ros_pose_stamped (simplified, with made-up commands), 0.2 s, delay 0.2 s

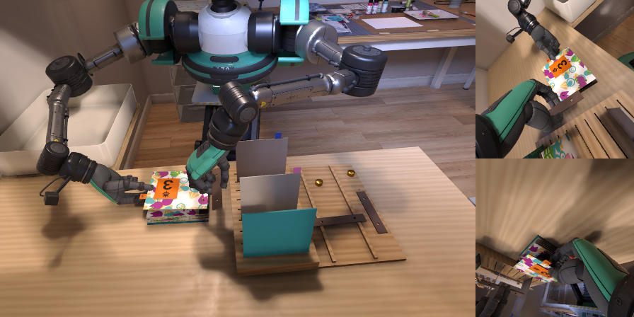R 515 -144 55, -19 98 -5, -7 -6 -100, 0, tips 15 41 124, 24 52 125, 6 53 125, -10 43 56, -22 41 51. L 540 37 110, -4 23 -97, -16 96 23, 17, tips 15 -31 124, 23 -63 125, 7 -63 125, -10 -42 56, -22 -42 51. Base. Camera 990 154 570, -76 -11 -64, -12 99 -3
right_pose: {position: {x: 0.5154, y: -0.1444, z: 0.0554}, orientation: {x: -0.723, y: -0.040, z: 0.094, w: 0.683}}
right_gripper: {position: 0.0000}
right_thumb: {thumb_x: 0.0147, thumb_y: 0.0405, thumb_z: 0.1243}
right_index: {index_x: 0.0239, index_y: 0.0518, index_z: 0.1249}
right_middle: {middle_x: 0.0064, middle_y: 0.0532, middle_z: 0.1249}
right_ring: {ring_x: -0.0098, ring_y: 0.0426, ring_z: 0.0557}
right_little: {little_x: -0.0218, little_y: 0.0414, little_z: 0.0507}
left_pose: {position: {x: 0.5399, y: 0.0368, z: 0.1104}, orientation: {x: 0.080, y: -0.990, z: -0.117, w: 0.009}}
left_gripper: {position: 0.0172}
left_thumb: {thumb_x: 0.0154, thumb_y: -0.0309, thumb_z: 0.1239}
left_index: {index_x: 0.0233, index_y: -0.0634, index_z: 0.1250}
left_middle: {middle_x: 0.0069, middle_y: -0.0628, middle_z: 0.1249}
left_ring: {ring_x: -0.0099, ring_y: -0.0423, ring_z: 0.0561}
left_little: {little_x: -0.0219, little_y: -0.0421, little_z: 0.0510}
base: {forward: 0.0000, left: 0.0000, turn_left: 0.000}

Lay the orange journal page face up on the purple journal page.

right_pose: {position: {x: 0.5135, y: -0.1448, z: 0.0544}, orientation: {x: -0.728, y: -0.038, z: 0.095, w: 0.677}}
right_gripper: {position: 0.0002}
right_thumb: {thumb_x: 0.0169, thumb_y: 0.0571, thumb_z: 0.1181}
right_index: {index_x: 0.0220, index_y: 0.0438, index_z: 0.1217}
right_middle: {middle_x: 0.0055, middle_y: 0.0468, middle_z: 0.1216}
right_ring: {ring_x: -0.0100, ring_y: 0.0429, ring_z: 0.0556}
right_little: {little_x: -0.0214, little_y: 0.0414, little_z: 0.0507}
left_pose: {position: {x: 0.5397, y: 0.0368, z: 0.1106}, orientation: {x: 0.080, y: -0.990, z: -0.117, w: 0.009}}
left_gripper: {position: 0.0027}
left_thumb: {thumb_x: 0.0161, thumb_y: -0.0439, thumb_z: 0.1197}
left_index: {index_x: 0.0225, index_y: -0.0570, index_z: 0.1233}
left_middle: {middle_x: 0.0063, middle_y: -0.0564, middle_z: 0.1223}
left_ring: {ring_x: -0.0100, ring_y: -0.0425, ring_z: 0.0560}
left_little: {little_x: -0.0215, little_y: -0.0421, little_z: 0.0509}
base: {forward: 0.0000, left: -0.0002, turn_left: 0.000}
